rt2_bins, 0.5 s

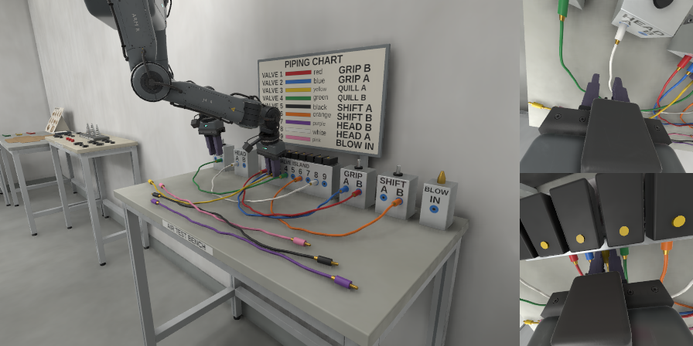R 428 -78 58, 14 23 -96, 57 -82 -11, 13. L 234 74 117, 13 7 -99, 70 -71 5, 27. Base. Camera 216 -1103 344, 15 95 -26, 99 -16 -3

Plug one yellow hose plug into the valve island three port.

0 132 131 129 128 127 128 255 128 128 128 128 128 128 183 128 128 128
